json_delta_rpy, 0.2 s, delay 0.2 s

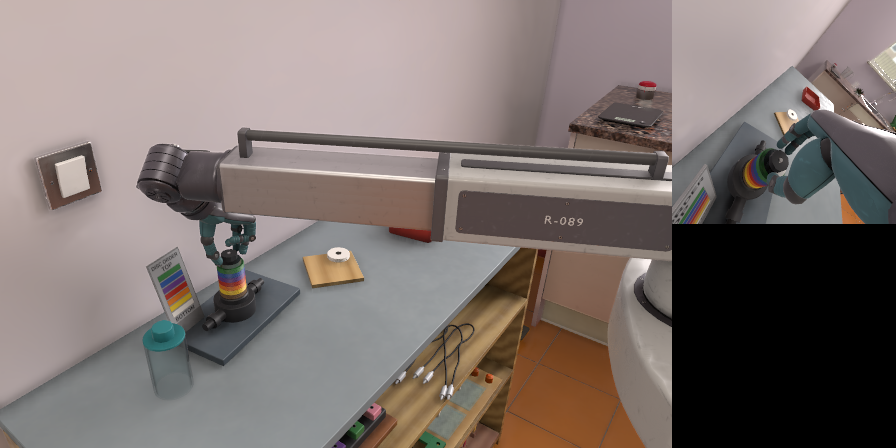R 777 -38 1006, 0 -1 -100, -34 -94 1, 36, tips 15 22 122, 24 73 123, 6 73 123, -9 31 78, -19 32 71. Base. Camera 328 713 1535, 27 -83 -48, -95 -31 -1

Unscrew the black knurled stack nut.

{"arm": {"grip": 0.27, "thumb": {"thumb_x": 0.0, "thumb_y": 1.3, "thumb_z": 0.0}, "index": {"index_x": 0.0, "index_y": -2.5, "index_z": 0.0}, "middle": {"middle_x": 0.0, "middle_y": -2.5, "middle_z": 0.0}}}
